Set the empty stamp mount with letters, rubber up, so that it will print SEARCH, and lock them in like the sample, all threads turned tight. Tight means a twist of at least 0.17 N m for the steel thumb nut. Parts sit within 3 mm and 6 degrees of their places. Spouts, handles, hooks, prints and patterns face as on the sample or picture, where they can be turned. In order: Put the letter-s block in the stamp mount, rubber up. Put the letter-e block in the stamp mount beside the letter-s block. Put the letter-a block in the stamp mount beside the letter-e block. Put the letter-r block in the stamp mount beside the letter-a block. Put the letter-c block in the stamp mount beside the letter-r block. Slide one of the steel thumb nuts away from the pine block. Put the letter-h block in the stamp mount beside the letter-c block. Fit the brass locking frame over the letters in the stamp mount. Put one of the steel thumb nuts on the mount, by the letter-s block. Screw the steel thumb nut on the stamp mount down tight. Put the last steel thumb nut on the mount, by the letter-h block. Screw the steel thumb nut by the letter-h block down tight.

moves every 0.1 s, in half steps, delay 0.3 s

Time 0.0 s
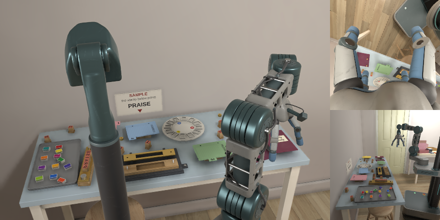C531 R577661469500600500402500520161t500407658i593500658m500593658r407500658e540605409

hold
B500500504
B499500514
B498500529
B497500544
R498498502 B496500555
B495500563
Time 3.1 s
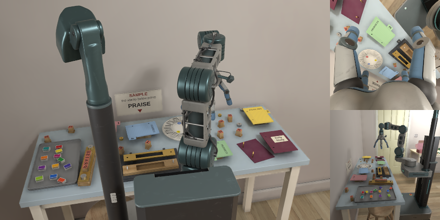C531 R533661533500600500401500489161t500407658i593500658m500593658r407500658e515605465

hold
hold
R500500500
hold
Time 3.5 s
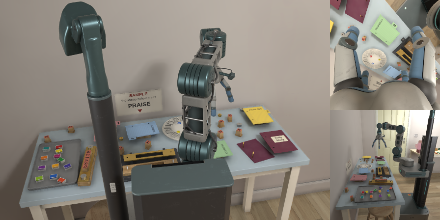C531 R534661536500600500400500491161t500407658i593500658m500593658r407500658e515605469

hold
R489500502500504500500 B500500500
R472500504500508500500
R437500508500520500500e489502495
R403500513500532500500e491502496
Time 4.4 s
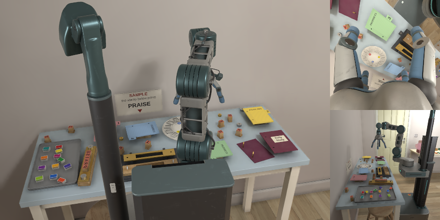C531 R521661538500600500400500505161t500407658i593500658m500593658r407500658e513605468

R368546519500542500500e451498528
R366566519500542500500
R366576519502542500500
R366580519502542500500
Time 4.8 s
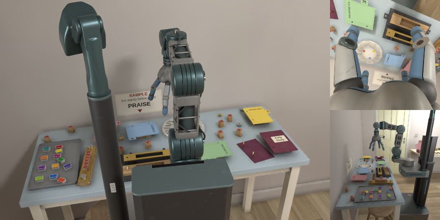C531 R494662542500600500406500535161t500407658i593500658m500593658r407500658e507605472

R373578518502540500500
R385570517502538502500
R419548512502526502500
R455528508502514502500
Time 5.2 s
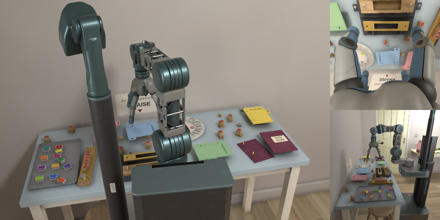C531 R462680546501600500424501565161t500407658i593500658m500593658r407500658e490604484

R483512504502506502500
hold
hold
hold
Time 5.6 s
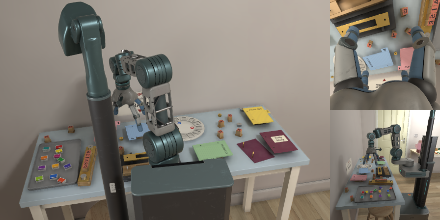C531 R447689548501600500436501577161t500407658i593500658m500593658r407500658e483605489

hold
Rt500506500i501500499m500501499r499500499
Rt500523505i484500505m500484505r516500505
Rt500536507i480500506m500480506r520500506
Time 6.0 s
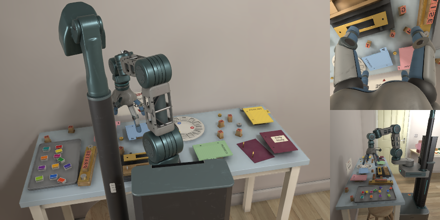C531 R447689549500600501437500577161t500407658i593500658m500593658r407500658e483605489

Rt500536503i480500505m500480505r520500505
Rt500534499i480500504m500480504r520500504
Rt500525496i480500502m500480502r520500502
Rt500518494i480500501m500480501r520500501
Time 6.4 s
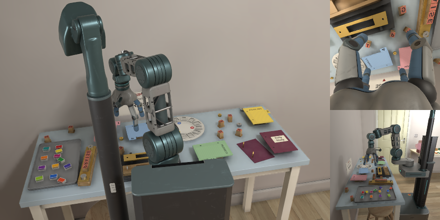C531 R447689549500600501437500577116t500441664i576500663m500576663r424500663e483605489

Rt500510496i480500500m500480500r520500500
Ri480500499m500480499r520500499
Ri482500498m500480498r518500498
Ri487500498m500480497r513500498
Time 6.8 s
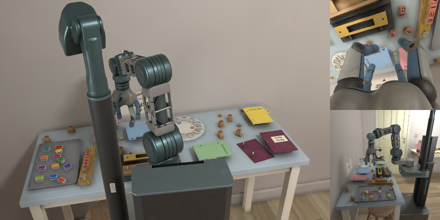C531 R447689549500600501437500577066t500468658i553500665m500553665r447500665e483605489

Ri491500497m500481495r509500497
Ri493500497m500481494r507500497
R496500501i494500497m500481493r506500497
R487500501500500502500i494500497m500482492r506500497
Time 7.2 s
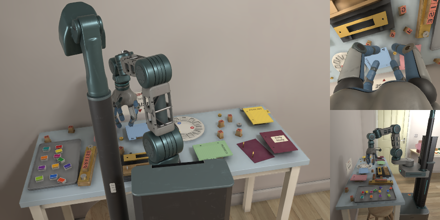C531 R447689549500600501437500577044t500470658i536500663m500532663r464500663e483605489

R466500505501502504500i495500497m500483491r505500497
R434498512503504507500m500483490
R406498517504504509500m500484489
R389500520506506510500m500485488
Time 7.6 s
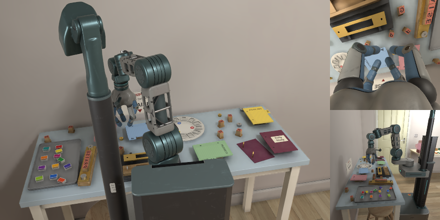C531 R444689549499600501437499578019t500470658i528500659m500508653r472500659e481605490

R381500520508506512500m500486488
R376500521508506512500m500487487
R378500521508506512500m500489487
R378500521509506512500m500492489
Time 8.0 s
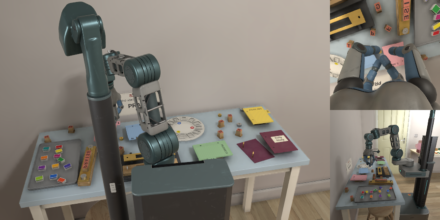C531 R421689553492600504440492580001t500470658i526500658m500489640r474500658e470608495

R379500520509506512500m500495491
R378500521509506512500m500497493
R378500521509506512500m500498493
R378500521509506512500m500499494
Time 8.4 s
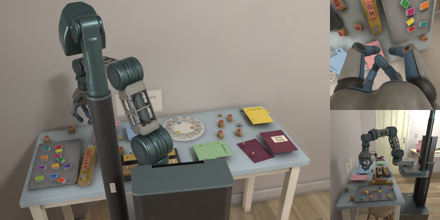C531 R398689557486599509444484581000t500470658i526500658m500479627r474500658e459611499

R378506521509506512500m500499494
R378514523509506512500m500499494
R386530521509506512500m500499494
R399550518508506510500m500500494
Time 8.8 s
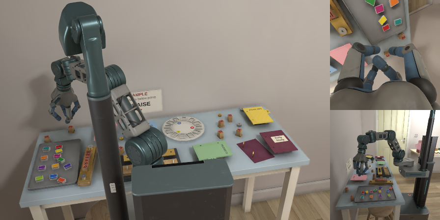C531 R372689562479596516449476583000t500470658i526500658m500476619r474500658e442619504

R427562514506504508500m500500494
R459564509505502505500m500500494
R484548507m500500493
R495528503m500500493
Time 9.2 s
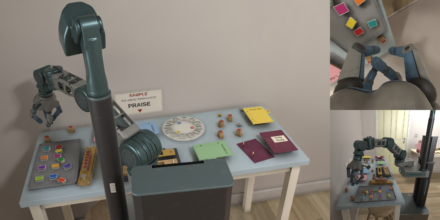C531 R348699566473594521455468583000t500470658i526500658m500476611r474500658e423638507

R500512502m500500494
R500504500m500501494
Rm500501495
R500500500
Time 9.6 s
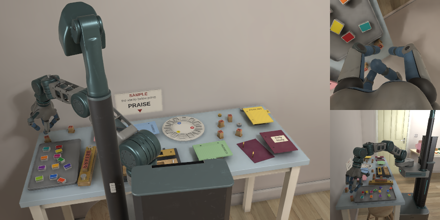C531 R346706567472593523456466583000t500470658i526500658m500476604r474500658e421641507

hold
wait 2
Rt500512502
Rt500519496
Rt500528487
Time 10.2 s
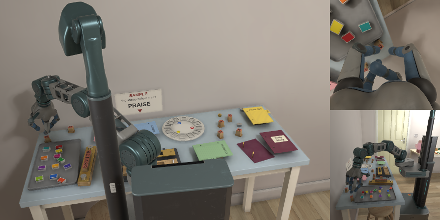C531 R346706567472593523456466583000t500470658i526500658m500476598r474500658e421641507

Rt500529482
Rt500524483
Rt500520485
Rt500518485
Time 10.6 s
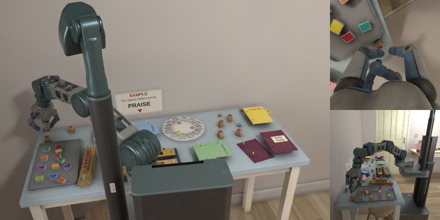C531 R346706567472593523456466583000t500489653i526500658m500476598r474500658e421641507

Rt500514487
Rt500511490
hold
hold
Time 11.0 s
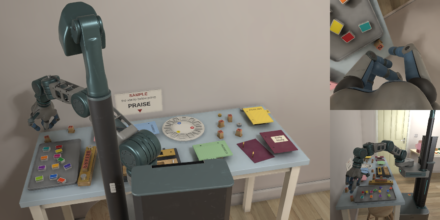C531 R346706567472593523456466583000t500515635i526500658m500478598r474500658e421641507

R500502500t500505495m500498499
R500506500
R500514500
R500524500t500505495
R500532500
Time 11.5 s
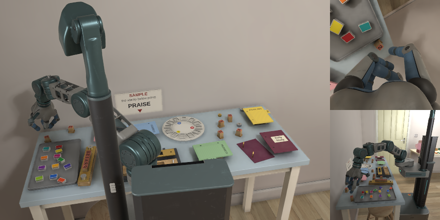C531 R346706567472593523456466583000t500519632i526500658m500481597r474500658e421641507

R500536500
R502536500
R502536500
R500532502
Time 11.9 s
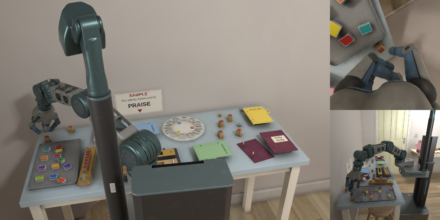C531 R346712567472593523456466583000t500520631i526500658m500481596r474500658e421642508

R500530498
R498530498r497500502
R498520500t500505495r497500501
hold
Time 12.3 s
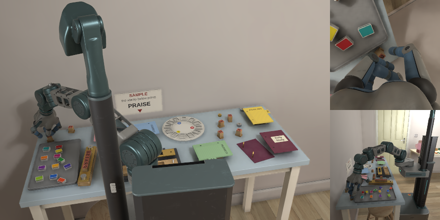C531 R346717567471593524456465583000t500520631i526500658m500481596r478500655e420644508

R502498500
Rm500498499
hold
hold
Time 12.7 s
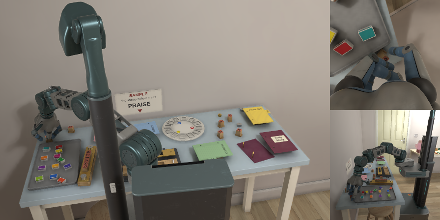C531 R346721567472593523456466583000t500520630i526500658m500481596r474500657e420645509

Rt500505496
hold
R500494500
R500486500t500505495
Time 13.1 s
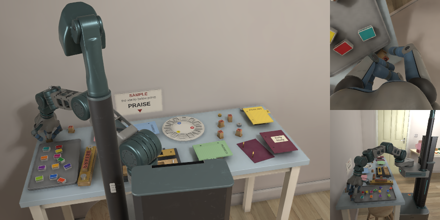C531 R346721567472593523456466583000t500521630i526500658m500482596r474500657e420645509

R500468500m500498499
R500446500
R500442500
R502458498
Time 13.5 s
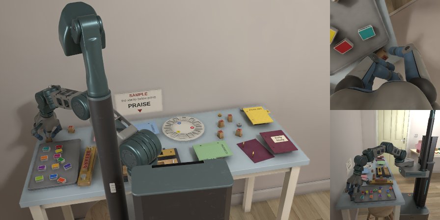C531 R346719567472593523456466583000t500521630i526500658m500482595r474500657e420644509

R502478500
hold
hold
hold
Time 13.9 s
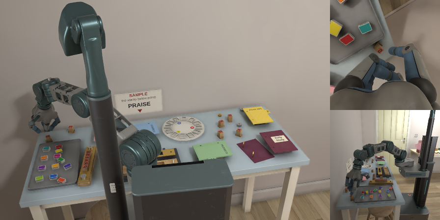C531 R346709567471593523456466583000t500522629i526500658m500483595r474500657e421641508

hold
R500502500
R502504500
R503512503
R505520505500502502500
R505526503
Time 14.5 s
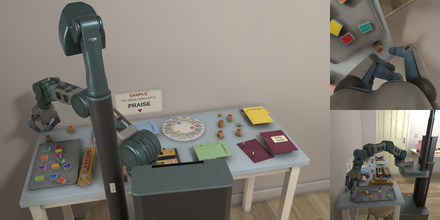C531 R346709567472593523456466583000t500522629i526500658m500483595r474500657e421641508

R503528503
R502530500
R500532500
R500526500
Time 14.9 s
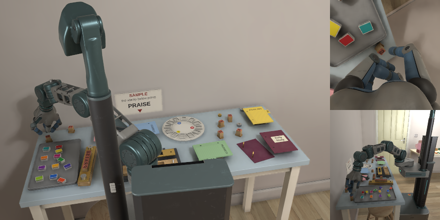C531 R347713568471593523457466583000t500522629i526500658m500483595r474500657e422642508

R500522500
R500516500
R500508500
R500502500
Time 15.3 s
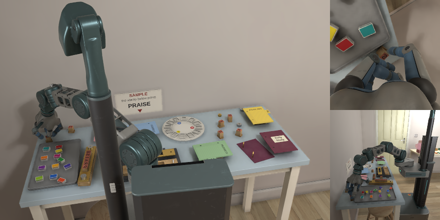C531 R347720568471593523457466584000t500522629i526500658m500483595r474500657e421644509

hold
hold
hold
Ri497500500r503500500
hold
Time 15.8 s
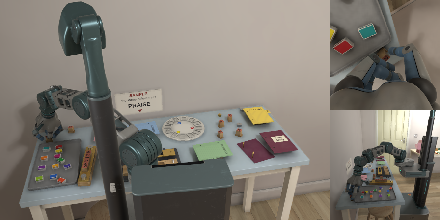C531 R347721568471593523457466584000t500522629i526500658m500483595r474500657e421644509

hold
Ri497500500r503500500
hold
Ri497500500r503500500
Ri497500500r503500500
hold
Ri497500500r503500500
hold
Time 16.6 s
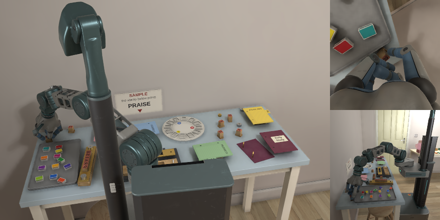C531 R347721568471593523457466584000t500522629i521500658m500483595r479500657e421644509

Ri497500500r503500500
hold
Ri497500500r503500500
R500496500
R500486500i496500499r503500500
R502466498i494500498
R507440497
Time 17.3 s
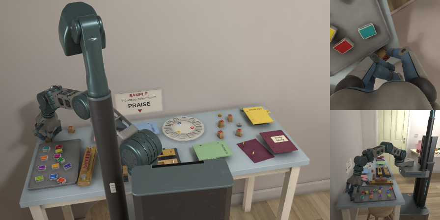C531 R347721568471593523457466584000t500522629i519500659m500483595r481500658e421644509

R527432492500494500500
R554440479500486500500
R585462468500478498500
R610482457500472498500
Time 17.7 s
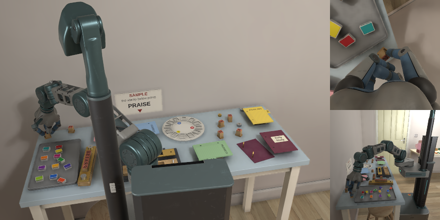C531 R348712567471593523457466583000t500522629i518500659m500483595r480500659e422641508

R622496452498468500500
R627500449498468500500
R626502451498468500500
R626502451498466500500
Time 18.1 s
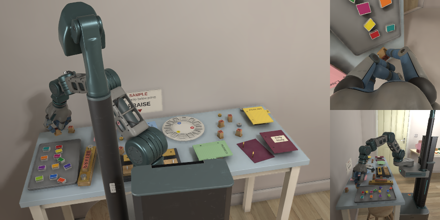C531 R366705560468593519443465574000t500522629i518500659m500483595r480500659e438624505

R626500451498466498500
R626500451498466498500
R625502448496466499500
R626502451496466499500
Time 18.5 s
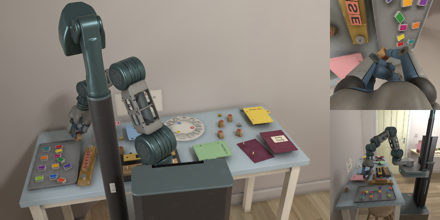C531 R393705549464593511428464559000t500522629i517500659m500483595r480500659e460612500

R626500451498468498500
R624500450498468498500
R624500450498466500500
R624502452498466500500
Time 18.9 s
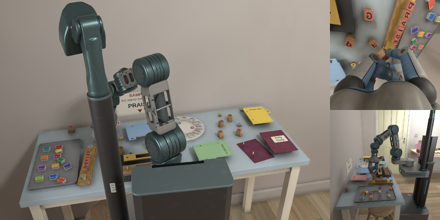C531 R419705538463593502415465540000t500522629i517500659m500483595r480500659e481606494

R626502451498466500500e578498462
R624500450498466500500e584500466
R626500451498466500500e588500467
R626500453498466498500e587500469
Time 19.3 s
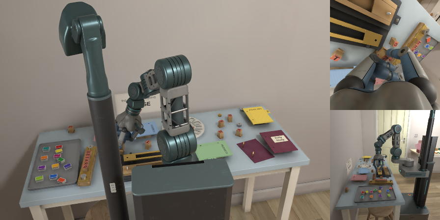C531 R448706526463593493408465517000t500522629i517500659m500483595r480500659e502604482

R617500455498470498500e577500468
R602502460498474500500e562500471
R572510471498480500500e541502483
R538520484500488500500e520502501
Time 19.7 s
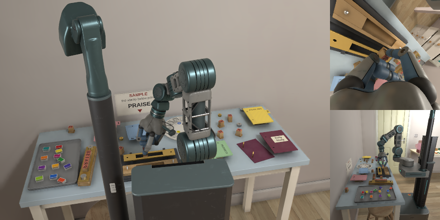C531 R471706517466593485406466497000t500522629i517500659m500483595r480500659e516604476

R515522495e508502512
R504518499e501502513
R502512500e500504510
hold
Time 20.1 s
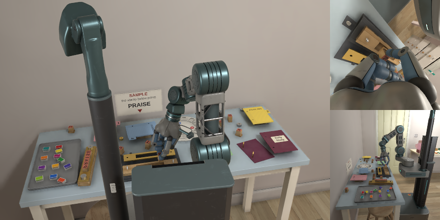C531 R484708511468593481407465486000t500522629i517500659m500483595r480500659e526605472

R500502502500500498500
R500500500
hold
hold
